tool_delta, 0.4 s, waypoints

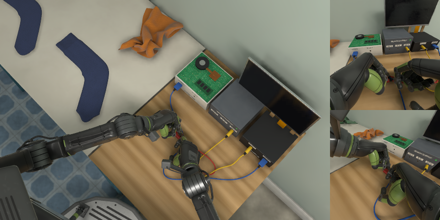R 30 1250 324, -46 86 20, 39 0 92, 14, tips 17 26 106, 17 68 107, 6 43 74, -10 40 66, -22 39 59. L 53 1253 394, 53 81 -27, -57 9 -82, 0, tips 21 -44 80, 18 -47 124, 6 -44 74, -10 -40 66, -22 -39 59. Base. Camera 1294, 0 93 36, 100 0 0

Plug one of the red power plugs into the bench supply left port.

R500500500500500500501t500500500i500500500m500500501r500500500l500500500 L483499518t500500500i499498501m500500500r500500500l501500500 B500500500
